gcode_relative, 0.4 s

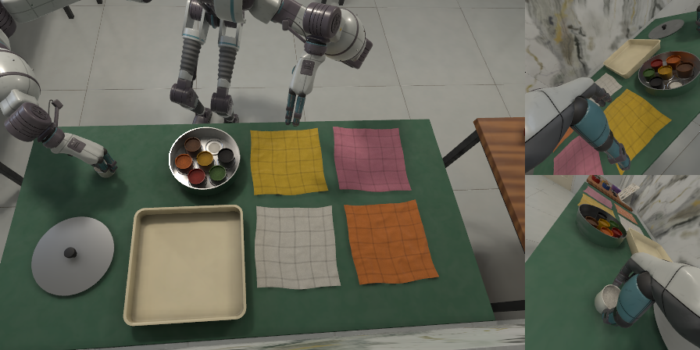R 772 -103 846, 0 2 -100, 12 99 2, 31, tips 22 21 153, 22 92 154, 9 54 83. L 478 480 1010, 0 0 -100, -100 0 0, 119, tips 21 13 152, 30 -130 154, 6 -130 154. Base. Camera 1148 477 1850, -43 -5 -90, -22 97 5

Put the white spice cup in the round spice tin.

T1 G91 G1 X0.2 Y0.0 Z35.3 A0.0 B0.0 C0.0 S16.4
T1 M100 (middle) 0.0 1.2 -3.7
